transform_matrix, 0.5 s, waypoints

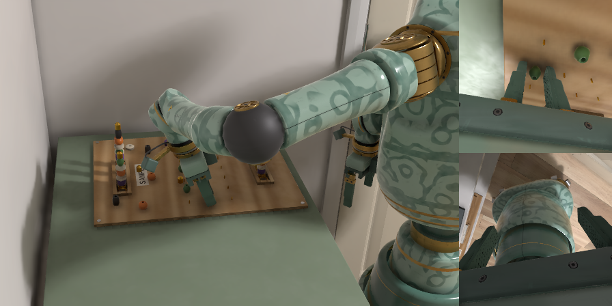R 228 -60 715, 0 0 -100, 0 -100 0, 110. L 386 370 864, -23 -25 -94, 73 -69 0, 25. Base. Camera -252 1215 1583, 49 -71 -50, -81 -59 3
right matrix: 1.000 0.000 -0.001 0.228 0.000 -1.000 0.000 -0.060 -0.001 0.000 -1.000 0.715; gripper: 0.110
left matrix: 0.646 0.726 -0.234 0.386 0.681 -0.687 -0.251 0.370 -0.343 0.002 -0.939 0.864; gripper: 0.025
base: 0.000 0.000 0.000

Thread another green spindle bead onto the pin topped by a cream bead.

left matrix: 0.649 0.726 -0.228 0.385 0.683 -0.688 -0.246 0.369 -0.336 0.004 -0.942 0.872; gripper: 0.000
